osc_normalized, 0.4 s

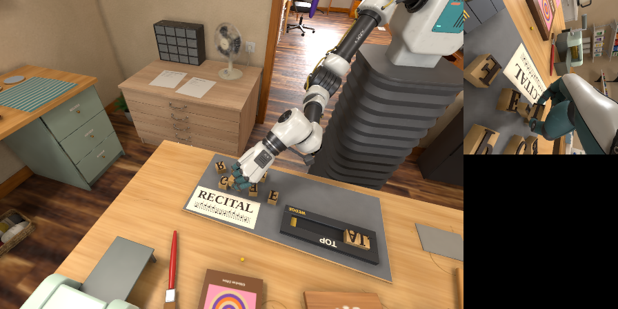R 506 -584 54, -17 -56 -81, 96 -29 0, 17, tips 15 24 124, 15 68 125, 7 45 63, -10 43 56, -22 42 51. Base. Camera 908 -552 559, -70 -9 -70, -15 99 2

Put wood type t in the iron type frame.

[-0.005, -0.004, -0.098, 0.001, 0.010, 0.007, 0.95, 0.000, 0.000, 0.000, 0.000, 0.000, 0.000, 0.000, 0.000, 0.000, 0.000, 0.000, 0.000, 0.000, 0.000, 0.000, 0.000, 0.000, 0.000]
